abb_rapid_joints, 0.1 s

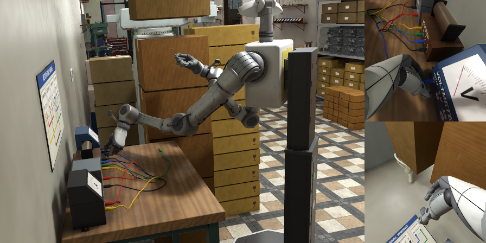R joints 19 12 -41 134 -38 -35 122, 500 20 460, 39 90 22, 78 -44 45, 12, tips 16 31 122, 18 71 124, 7 47 80, -11 43 71. L joints 44 7 -12 54 -17 -92 169, 784 322 32, 68 18 -71, 61 -67 42, 0, tips 18 -41 121, 19 -62 123, 7 -47 71, -11 -44 63. Torso joints 796. Base. Camera -372 1701 656, 44 -86 -27, -89 -44 -6
T_ROB_R: MoveAbsJ [19.4,12.1,-40.9,134.2,-38.2,-35.3,122.4], vmax, fine, tool0;
T_ROB_R: g_MoveTo 11.5;
T_ROB_R: Set_thumb [16.4,31.0,122.4];
T_ROB_R: Set_index [18.1,70.8,123.6];
T_ROB_R: Set_middle [6.7,46.8,80.0];
T_ROB_R: Set_ring [-10.6,43.4,71.5];
T_ROB_L: MoveAbsJ [43.8,7.0,-11.8,53.6,-17.3,-92.4,168.6], vmax, fine, tool0;
T_ROB_L: g_MoveTo 0.0;
T_ROB_L: Set_thumb [18.1,-40.6,121.4];
T_ROB_L: Set_index [19.5,-62.2,123.1];
T_ROB_L: Set_middle [7.2,-47.2,70.8];
T_ROB_L: Set_ring [-10.7,-44.4,63.0];
Set_torso [795.6];
Set_base [0.0,0.0,0.0];

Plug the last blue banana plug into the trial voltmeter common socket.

T_ROB_R: g_MoveTo 11.8;
T_ROB_R: Set_thumb [16.7,30.6,122.3];
T_ROB_R: Set_index [18.1,70.5,123.5];
T_ROB_R: Set_middle [6.7,47.1,79.5];
T_ROB_R: Set_ring [-10.6,43.5,72.0];
T_ROB_L: MoveAbsJ [43.9,7.1,-11.7,53.5,-17.3,-92.3,168.6], vmax, fine, tool0;
T_ROB_L: Set_thumb [19.7,-61.8,112.2];
T_ROB_L: Set_index [22.9,-42.4,111.3];
T_ROB_L: Set_middle [7.2,-48.2,67.8];
T_ROB_L: Set_ring [-10.6,-44.8,60.9];
